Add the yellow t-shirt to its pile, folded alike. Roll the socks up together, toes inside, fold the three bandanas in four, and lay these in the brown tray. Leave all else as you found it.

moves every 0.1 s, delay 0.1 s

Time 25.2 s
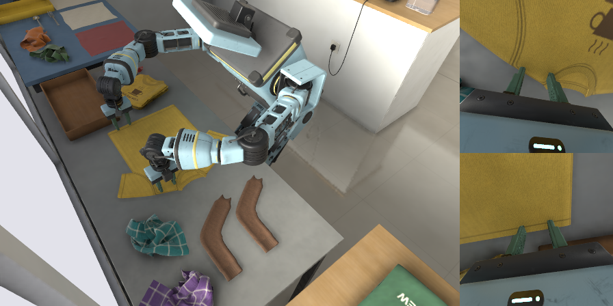C550 R380738485500600500421500439044e404680558 L440738408500600500579500562045e517680407

hold
R500500500
hold
R500501500 L500501499
R500503500 L500502499
R500504500 L500504500
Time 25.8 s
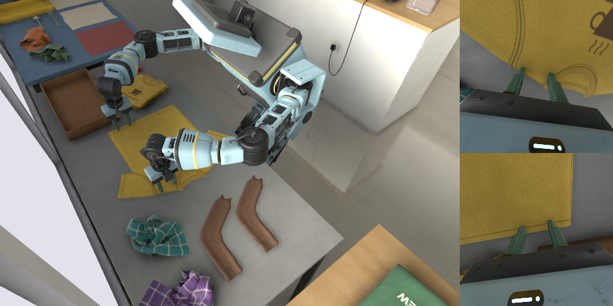C550 R380738485500600500421500439044e404680558 L440738408500600500579500562045e517680406

R500503500 L500504500
R500503500 L500504500
R500504500 L500503500
R500504500 L500503501
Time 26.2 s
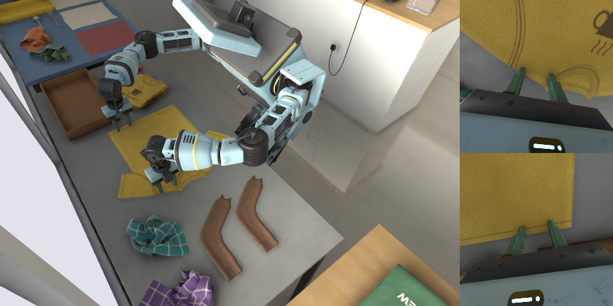C550 R380740485500600500421500439044e404681558 L440740407500600500579500562045e517681406

R500503500 L500504501
R500503500
R500504500
R500504500 L500504500
